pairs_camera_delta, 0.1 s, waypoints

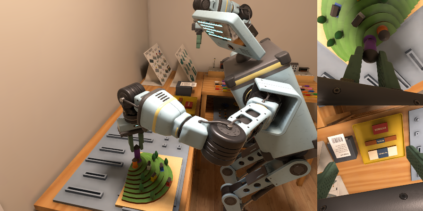R 235 -360 1217, 2 89 46, -23 45 -86, 110. L -81 152 764, 2 89 46, -93 19 -32, 23. Base. Camera 635, -2 -89 -46

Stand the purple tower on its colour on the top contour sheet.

R: position x=+0 y=+0 z=+0 rotation rx=+0.0 ry=-0.1 rz=+0.1 | L: position x=+0 y=+5 z=+3 rotation rx=+0.0 ry=-0.7 rz=-0.2 grip=-2 | base forward=+0 left=+0 turn_left=+0.0
